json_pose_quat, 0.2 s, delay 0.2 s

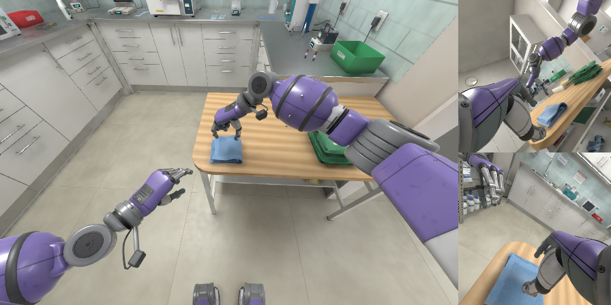R 554 9 906, 0 0 -100, 13 99 0, 38, tips 15 10 125, 15 83 125, 6 43 74, -10 40 66. L 371 129 904, 58 -41 -71, -58 40 -71, 32, tips 15 -15 124, 15 -79 126, 6 -44 74, -10 -40 66. Base. Head 0 52. Camera 161 0 1309, 62 0 -78, 0 -100 0
{"right": {"position": [0.554, 0.009, 0.906], "rotation": [0.002, 0.065, 0.998, -0.001], "gripper": 0.038, "thumb": [0.015, 0.010, 0.125], "index": [0.015, 0.083, 0.125], "middle": [0.006, 0.043, 0.074], "ring": [-0.010, 0.040, 0.066]}, "left": {"position": [0.371, 0.129, 0.904], "rotation": [0.175, -0.429, 0.818, -0.340], "gripper": 0.032, "thumb": [0.015, -0.015, 0.124], "index": [0.015, -0.079, 0.126], "middle": [0.006, -0.044, 0.074], "ring": [-0.010, -0.040, 0.066]}, "base": [0.000, 0.000, 0.000], "head": [-0.002, 0.902]}

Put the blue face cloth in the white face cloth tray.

{"right": {"position": [0.554, 0.015, 0.886], "rotation": [0.002, 0.051, 0.999, 0.000], "gripper": 0.032, "thumb": [0.015, 0.016, 0.125], "index": [0.015, 0.078, 0.125], "middle": [0.006, 0.043, 0.073], "ring": [-0.010, 0.040, 0.065]}, "left": {"position": [0.371, 0.129, 0.903], "rotation": [0.174, -0.429, 0.818, -0.340], "middle": [0.006, -0.043, 0.074], "ring": [-0.010, -0.040, 0.065]}}
